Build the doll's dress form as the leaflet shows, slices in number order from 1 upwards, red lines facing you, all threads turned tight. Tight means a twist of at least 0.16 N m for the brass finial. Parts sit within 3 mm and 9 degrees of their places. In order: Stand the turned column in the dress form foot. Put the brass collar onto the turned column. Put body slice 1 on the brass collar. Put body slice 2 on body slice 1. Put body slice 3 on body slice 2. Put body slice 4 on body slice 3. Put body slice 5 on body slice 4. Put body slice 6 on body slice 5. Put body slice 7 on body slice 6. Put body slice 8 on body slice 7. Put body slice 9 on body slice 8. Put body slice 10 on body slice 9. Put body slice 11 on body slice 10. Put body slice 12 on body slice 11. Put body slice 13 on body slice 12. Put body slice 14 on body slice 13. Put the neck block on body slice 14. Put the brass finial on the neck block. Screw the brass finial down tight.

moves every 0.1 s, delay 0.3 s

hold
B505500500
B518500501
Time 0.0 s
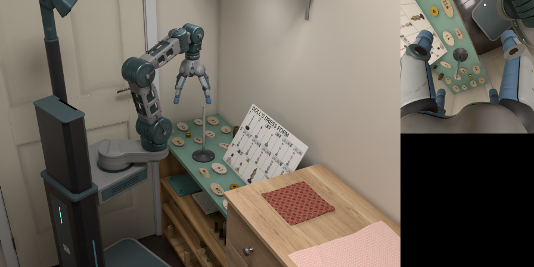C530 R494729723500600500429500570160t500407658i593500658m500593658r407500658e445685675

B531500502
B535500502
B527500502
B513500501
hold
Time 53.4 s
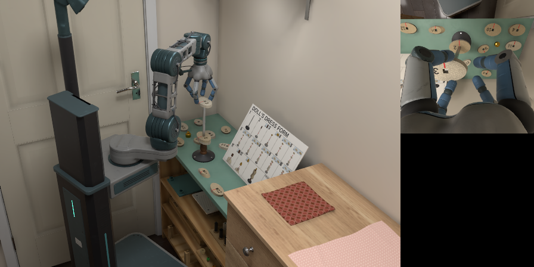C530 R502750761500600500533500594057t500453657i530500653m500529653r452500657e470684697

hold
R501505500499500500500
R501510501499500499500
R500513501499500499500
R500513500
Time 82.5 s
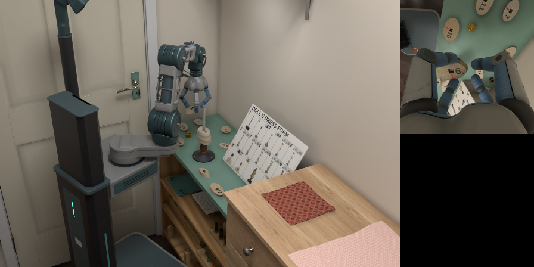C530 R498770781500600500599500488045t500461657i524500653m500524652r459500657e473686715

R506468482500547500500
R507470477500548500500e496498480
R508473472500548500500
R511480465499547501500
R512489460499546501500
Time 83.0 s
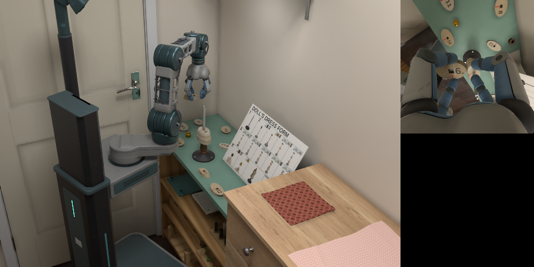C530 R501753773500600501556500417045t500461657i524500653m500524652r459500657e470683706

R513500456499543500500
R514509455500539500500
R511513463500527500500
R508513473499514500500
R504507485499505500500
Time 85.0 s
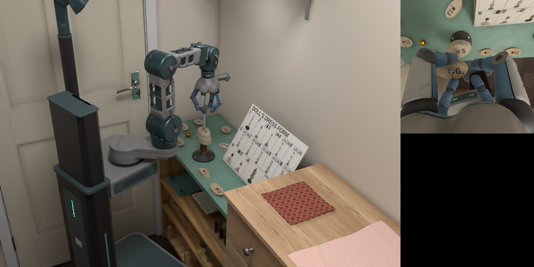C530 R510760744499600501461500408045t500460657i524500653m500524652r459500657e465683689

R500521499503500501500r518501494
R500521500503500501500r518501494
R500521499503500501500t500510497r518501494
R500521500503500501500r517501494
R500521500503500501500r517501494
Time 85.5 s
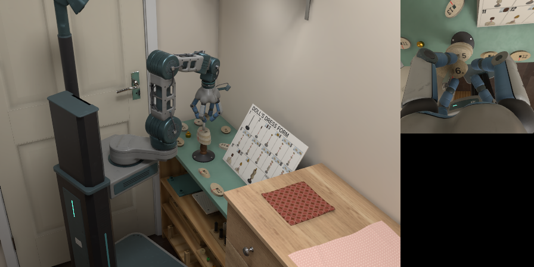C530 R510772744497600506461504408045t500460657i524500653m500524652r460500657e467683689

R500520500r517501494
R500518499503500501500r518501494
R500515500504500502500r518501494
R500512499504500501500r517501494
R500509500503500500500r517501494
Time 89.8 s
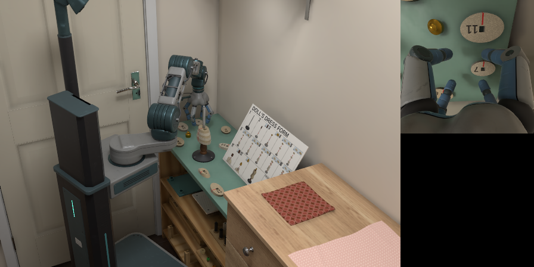C530 R500814821500600500539500592083t500449657i550500658m500551657r449500658e481715760

R507503503
R513508505
R513514505
R508518503
R503516502
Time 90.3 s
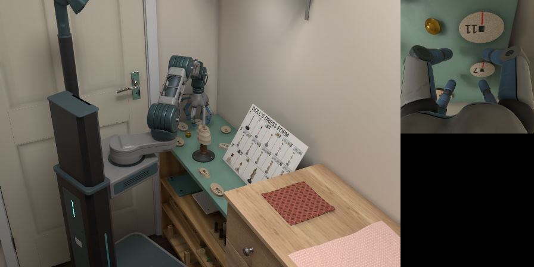C530 R502814821500600500539500592083t500449657i550500658m500551657r449500658e482716761

R501513501
R500506500
hold
hold
Rt500506500i494500500m500494500r506500500
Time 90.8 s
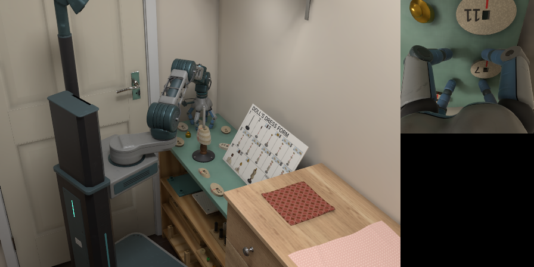C530 R505822823500600500539500592083t500449657i550500658m500551657r449500658e484721763

R500500500500499500500t500512500i488500500m500488500r512500500
Rt500512500i488500500m500488500r512500500
Rt500512500i487500500m500488500r512500500
Rt500511500i500500499m500501500r512500500
Rt500499500i496500499m500497499r501500500
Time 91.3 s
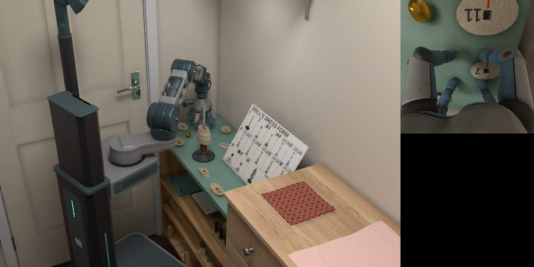C530 R504822823500600500538500593064t500459657i543500658m500542658r459500658e484721763

Rt500500499i489500497m500490497r504500498
R500499500t500504497i482500495m500483495r509500495
R500491500t500509496i478500493m500479493r514500494
R500481499
R500470495t500503499
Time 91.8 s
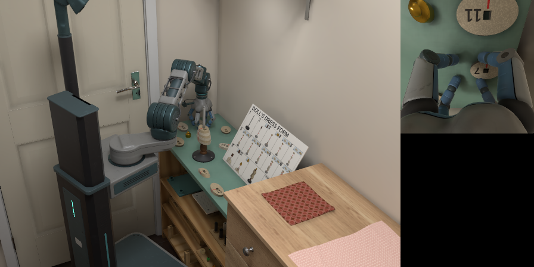C530 R504822823500600500538500592055t500467656i541500658m500541658r469500656e484721763

R501462490r501500499
R502453483e498475474
R502448478
R502445474
R502446472499499500500
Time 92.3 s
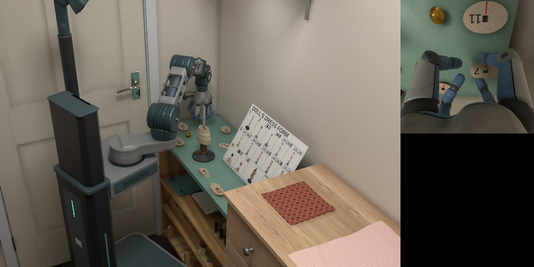C530 R505806819500600501538499593048t500473653i540500658m500540657r479500651e483711756

R502447469
R502449467499499501500
R503451464499499501500
R503453462499498500500
R503456458
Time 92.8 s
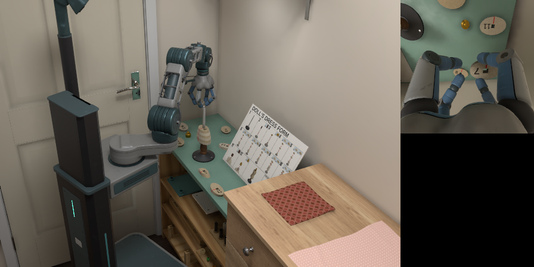C530 R506778804500600501537499593048t500473653i540500658m500540657r479500651e480696738

R503459455
R504465450499499501500
R504470447
R504478444499498501500
R504486442
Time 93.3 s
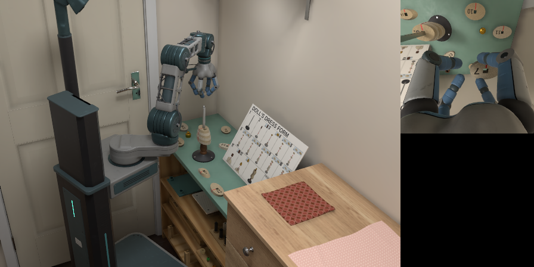C530 R508756782501600501535499594048t500473653i540500658m500540657r479500651e476687716

R505495441
R505501443
R504504454
R502503467499499500500
R501502483
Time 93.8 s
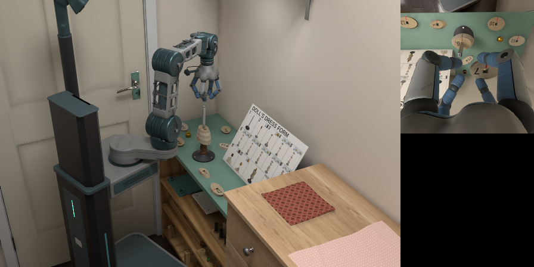C530 R510750752500600501533499594048t500473653i540500658m500540657r479500651e469683692

hold
hold
hold
hold
hold
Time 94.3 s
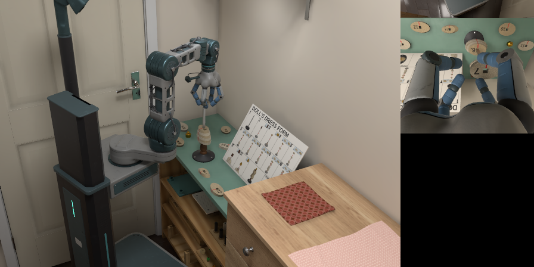C530 R511751743500600500533500595048t500473653i540500658m500540657r479500651e466683686

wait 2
R500505500501501500500
R500511500
R500514500
R500514500501500500500
R500516500
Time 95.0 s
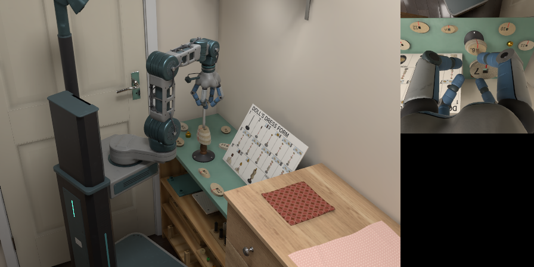C530 R511753743500600501534499594048t500473653i540500658m500540657r479500651e466683686

R500519500501500501500
R500526500501500501500e506502500
R501533500502500501500
R501536500503500501500
R500536500503500501500
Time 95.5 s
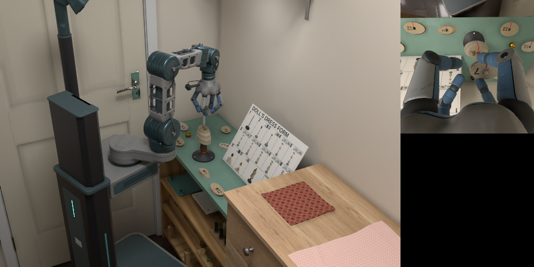C530 R511763743499600502533499594048t500473653i540500658m500540657r479500651e468683686

R500533500503500501500
R500528500
R500520500
R500512500
R500506500
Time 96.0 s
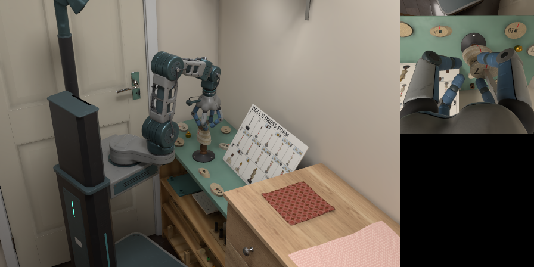C530 R511781743497600506533495594048t500473653i540500658m500540657r479500651e472684689

hold
hold
hold
hold
hold
hold
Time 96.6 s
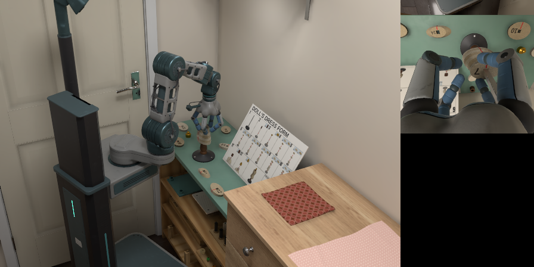C530 R511784743497600507533495594048t500473653i540500658m500540657r479500651e472685690

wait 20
Rt500499500i481500494m500481494r499500501
Rt500488503i494500498m500493498r487500505
Rt500470505i515500501m500515501r466500507
R500499500t500462503i528500500m500528500r456500505
R500490502t500472500i529500499m500529499r465500501
R501480504500499500500t500486499i518500499m500518499
R504475517500494500500i507500499m500507499r492500499
R508476532499488499500m500501500
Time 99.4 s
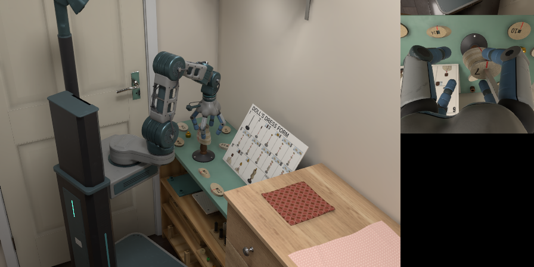C530 R511782743497600507533495594108t500435658i563500658m500563658r439500658e472684689

R511488549497481498500
R513501559497476497500
R513514562497471498500
R513523560497468498500
R513531556498467498500
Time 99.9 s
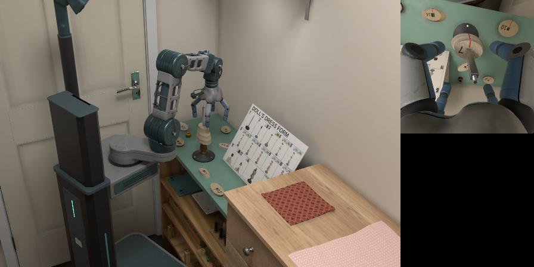C530 R515774761498600504509497600119t500431657i570500657m500569657r431500657e477686703

R512536554500467498500e519529553
R511540550501468498500e517532548
R510544547501469499500
R509549542501473499500
R508551536501477499500
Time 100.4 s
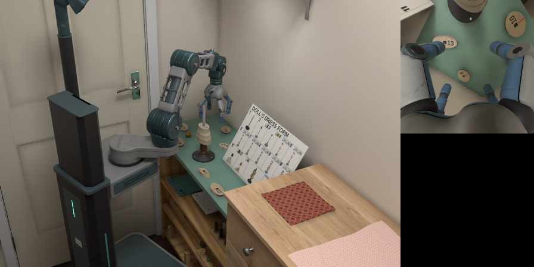C530 R522790790499600500453500588119t500431657i570500657m500569657r431500657e488700732

R506544524501485499500
R504533514501492499500
R502519506
R500507502501499499500
hold
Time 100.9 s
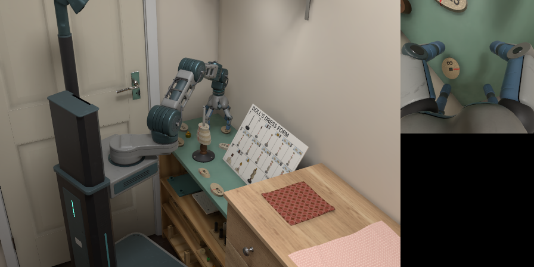C530 R525812806499600499426500567119t500431657i570500657m500569657r431500657e493715749

R500500499
hold
hold
R499503508
R499507515
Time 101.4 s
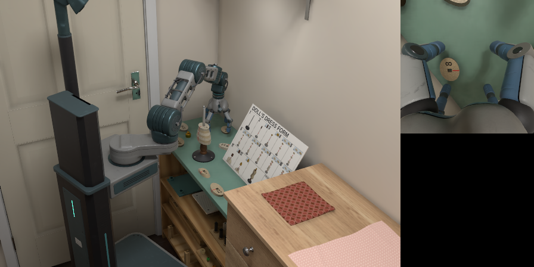C530 R525814806500600500425500566119t500431657i570500657m500569657r431500657e493716750

R499514514
R500518508
R500516503
R499512502
R499506501
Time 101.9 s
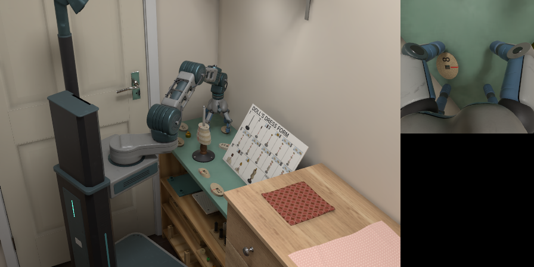C530 R525819811500600500425500566119t500431657i570500657m500569657r431500657e494721755

hold
hold
hold
Rt500512500i487500500m500487500r512500500
hold
Rt500512500i488500500m500487500r512500500
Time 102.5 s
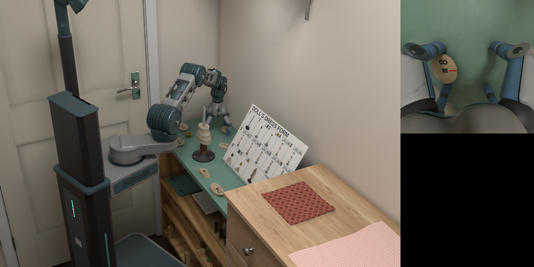C530 R525822811500600500425500566119t500431657i570500657m500569657r431500657e494722756

Rt500498500i488500500m500489500r499500500
Rt500503500i497500500m500497500r506500500
Rt500506500i495500500m500495500r512500500
Rt500510499i493500499m500493499r516500499
R500499500
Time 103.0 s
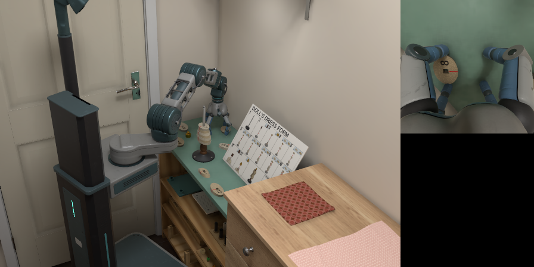C530 R525822811500600500425500566095t500438658i553500657m500552657r436500658e494722756

R500491499t500509499
R500481498
R497471494
R494464488e494480481
R491457479
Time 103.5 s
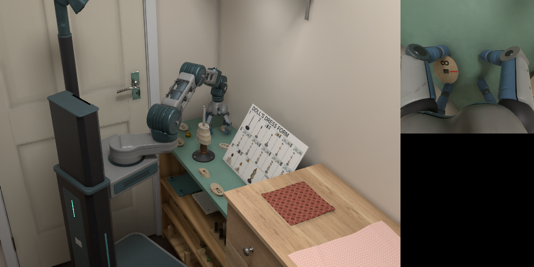C530 R525818811500600500425500566087t500440657i546500656m500546656r438500658e494720754

R489452472
R486451468
R485452467499498501500
R485453465499495501500
R484454464499493501500
